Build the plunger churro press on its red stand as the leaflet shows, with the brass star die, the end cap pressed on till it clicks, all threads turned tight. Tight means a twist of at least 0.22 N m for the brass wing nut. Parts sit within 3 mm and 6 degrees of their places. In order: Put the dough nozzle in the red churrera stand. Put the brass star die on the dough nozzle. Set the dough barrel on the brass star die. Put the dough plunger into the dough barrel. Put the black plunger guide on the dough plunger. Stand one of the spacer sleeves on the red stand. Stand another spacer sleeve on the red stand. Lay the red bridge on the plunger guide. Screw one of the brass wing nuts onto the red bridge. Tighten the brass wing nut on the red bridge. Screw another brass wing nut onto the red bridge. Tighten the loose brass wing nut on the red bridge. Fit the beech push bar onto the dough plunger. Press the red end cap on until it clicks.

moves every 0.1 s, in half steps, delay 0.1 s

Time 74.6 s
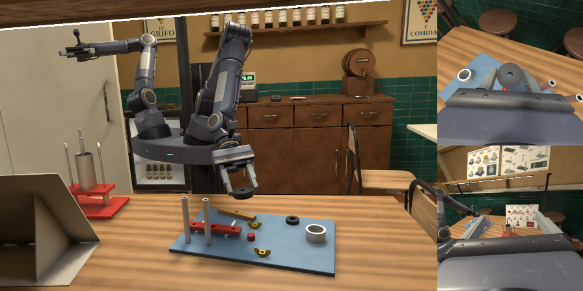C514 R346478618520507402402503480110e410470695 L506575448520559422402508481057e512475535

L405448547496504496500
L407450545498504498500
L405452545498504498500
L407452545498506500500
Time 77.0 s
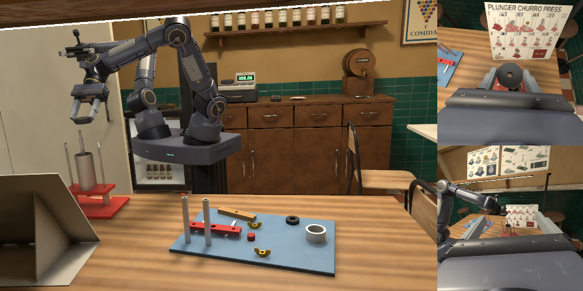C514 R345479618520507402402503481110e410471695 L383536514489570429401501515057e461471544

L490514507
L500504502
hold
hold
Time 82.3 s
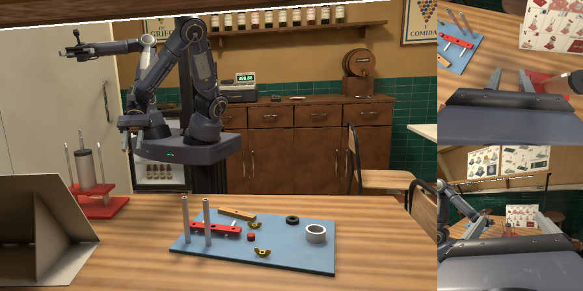C514 R346479618520507402402503480110e410471695 L427565509498571430400500503038e483467542

L582516417502492500500
L578514416502492500500
L580512414500492500500
L578508418500492500500e544506493
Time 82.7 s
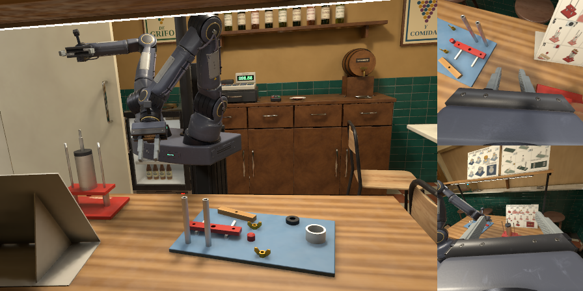C514 R346478618520507402402503480110e410471695 L444569491502572431400500497038e493467541

L580506416502492500500
L580506416502492500500
L578508416500492500500
L568514421
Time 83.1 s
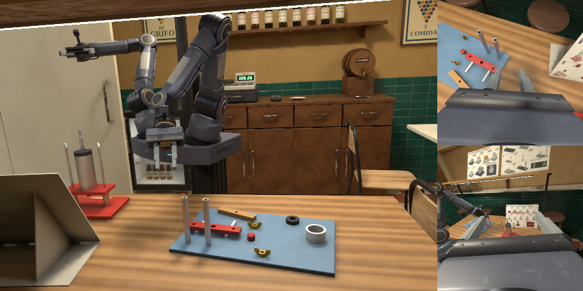C514 R346478618520507402402503480110e410471695 L461571473507573432400500490038e500469539

L558520425500498500500
L538522445
L515520467
L505512486
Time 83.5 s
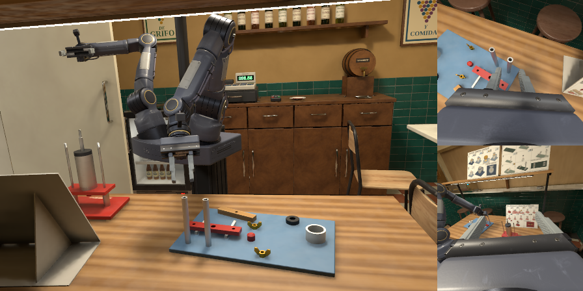C514 R346478618520507402402503480110e410471695 L471576458508573433401500489038e501473534

hold
hold
hold
hold
hold
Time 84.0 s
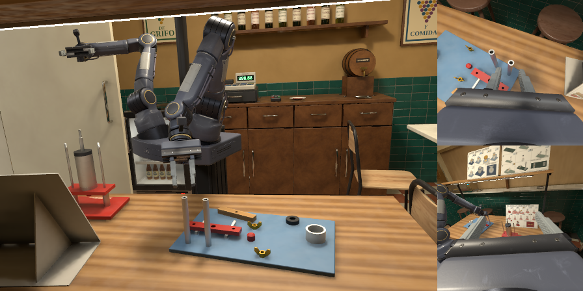C514 R346478618520507402402503480110e410471695 L471577457508573432401500489038e501474533

L498500502
hold
L498498502
L500498502
hold
L502500500
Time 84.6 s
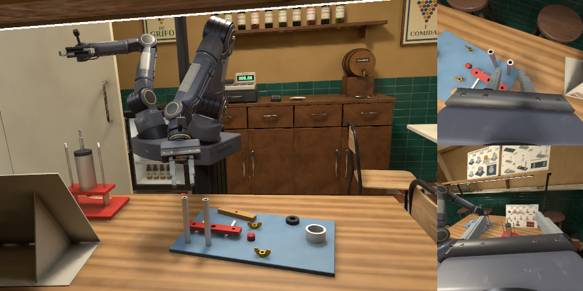C514 R346478618520507402402503480110e410471695 L471577457508573432401500489038e501474533

L502508494
L503520488
L504534476
L505540465
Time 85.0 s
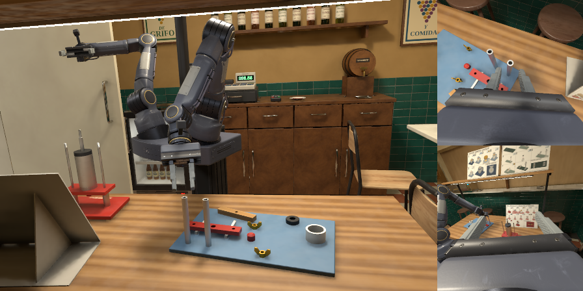C514 R346478618520507402402503480110e410471695 L471581454508573432401500489038e500477529

L506540467
L504534474
L503522482
L503516488
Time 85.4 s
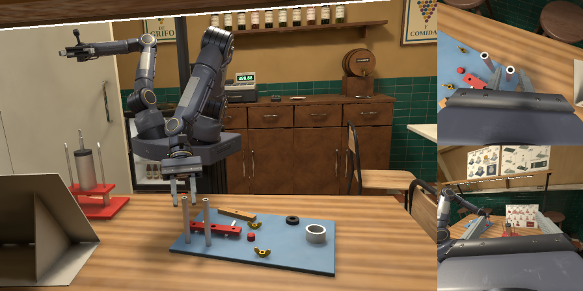C514 R346478618520507402402503480110e410471695 L472588448508573432401500489038e499483523

hold
L502502500
L500498502
L500498502500500500462
hold
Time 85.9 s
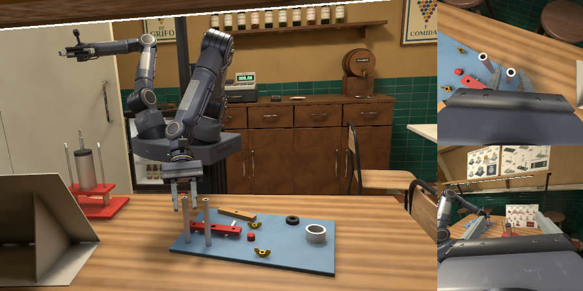C514 R346478618520507402402503480110e410471695 L472590447508573432401500489038e499484522

hold
hold
hold
hold
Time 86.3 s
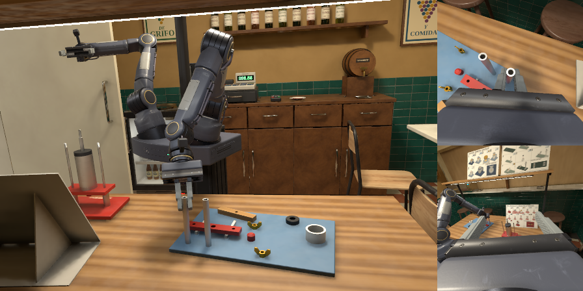C514 R346478618520507402402503480110e410471695 L472590447508573432401500489015e499484522

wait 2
L500492502
L500482502
L500472502
L500468502
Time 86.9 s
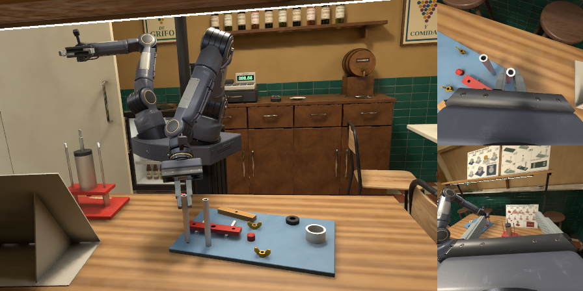C514 R346478618520507402402503480110e410471695 L472587447508573432401500489015e499482524

L500462502
L494458506
L479450520500504500500
L461442535500510500500
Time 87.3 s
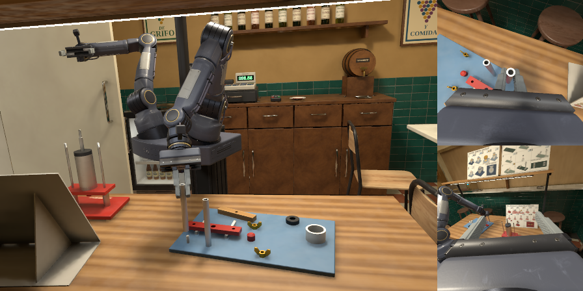C514 R346478618520507402402503480110e410471695 L470578449507573432400500490015e499477529

L444438548500514500500
L432438559500516500500
L429442562500516500500
L425442564500518500500
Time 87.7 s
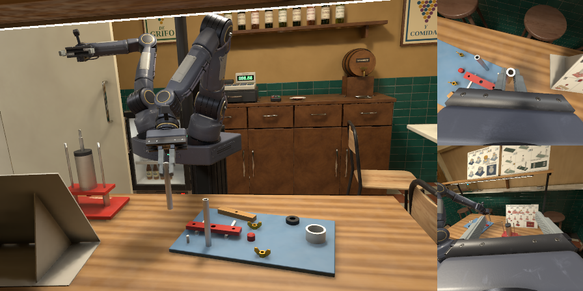C514 R346478618520507402402503480110e410471695 L456565461499573432400500501015e499469539

L425444564500518500500
L423444564500518502500
L424442560500516502500
L424440558500516500500
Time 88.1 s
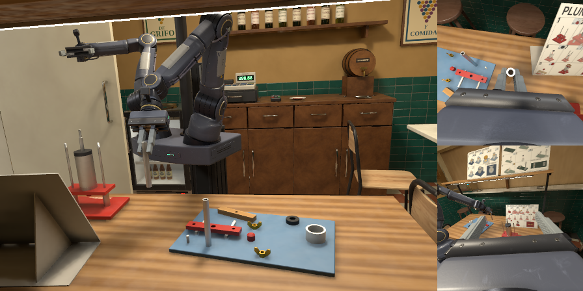C514 R346478618520507402402503480110e410471695 L440553474490573433401500514015e499464547

L424440560500518500500
L425442564500518500500
L425444566500518500500
L425446566500518500500
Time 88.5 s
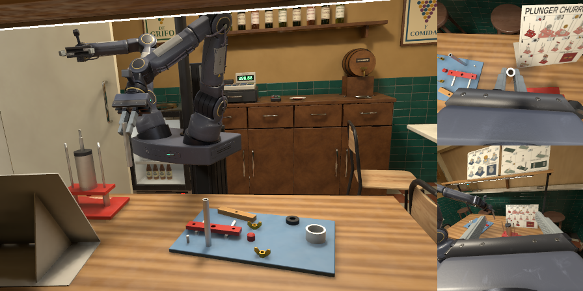C514 R346478618520507402402503480110e410471695 L423541488482574435404500527015e499462551

L427450566500516502500
L423450568500516502500
L425454568500516500500
L425458570498514500500
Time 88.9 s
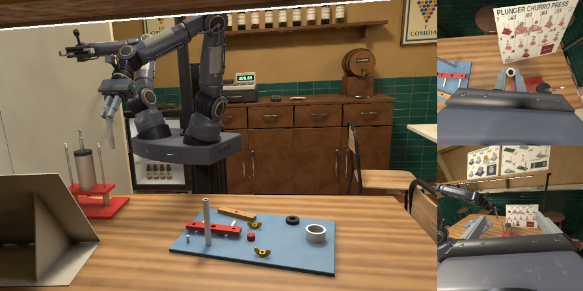C514 R346479618520507402402503480110e410471695 L407530502474574438408500539015e494461552

L435470561498508500500
L444484550
L464500533
L483508517
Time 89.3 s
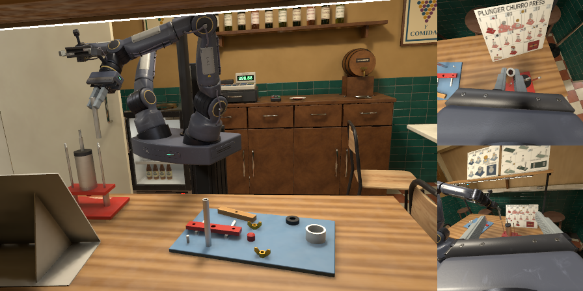C514 R345479618520507402402503481110e410471695 L395527513472573438409501542015e486461551

L496508506
hold
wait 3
L504498500
L506498500
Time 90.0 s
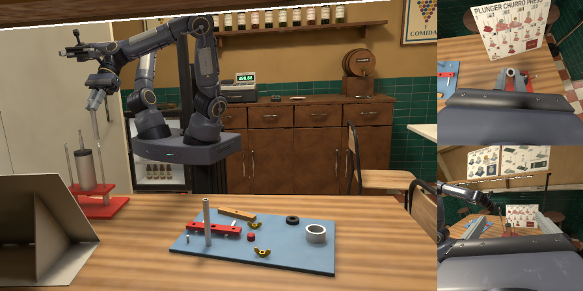C514 R345479618520507402402503480110e410471695 L394528514472573438409501542015e485462550

hold
L504498500
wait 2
L504506500500500502500
L504514500
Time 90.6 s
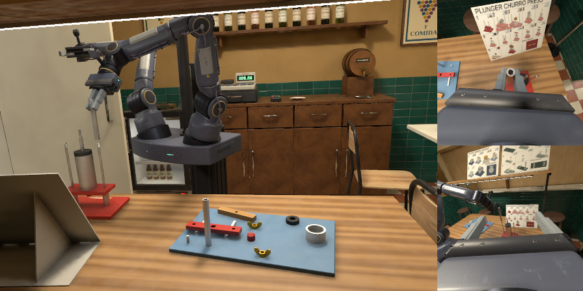C514 R345479618520507402402503480110e410471695 L394528514472573438409500542015e486461551

L504518500
L502520500
L502534502
L502550502e485512481
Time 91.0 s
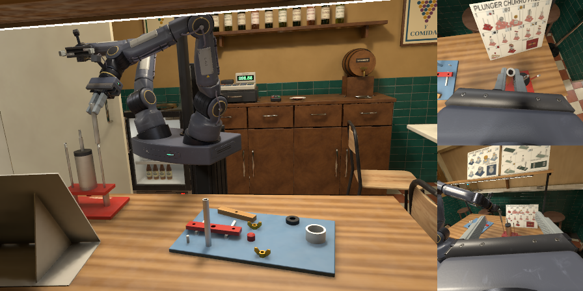C514 R346479618520507402402503480110e410471695 L394533513471573438409500542015e484462549

L502566500e478514476
L502576500
L502580500
L502580500
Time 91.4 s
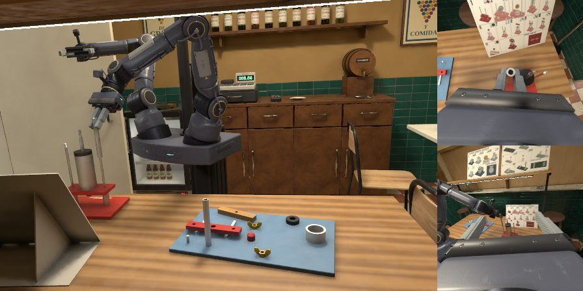C514 R346479618520507402402503480110e410471695 L394548513471573438409500542015e477466544

L502582500
L504580502
L502564502
L502546502
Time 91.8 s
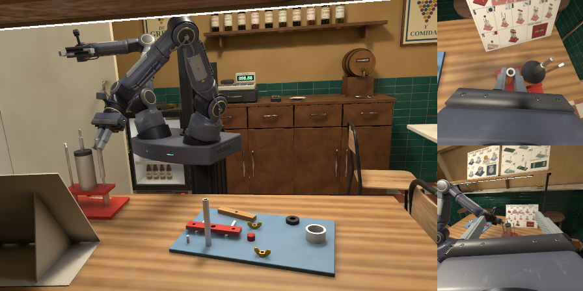C514 R345479618520507402402503480110e410471695 L394565513471573438409500542015e468471540

L504530502502500500500
L504516500
L502506500
hold
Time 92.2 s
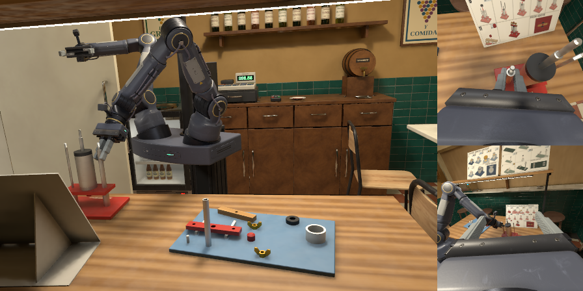C514 R345479618520507402402503480110e410471695 L394571513471573438409500542015e466473538

hold
L504500500500500500511
hold
hold
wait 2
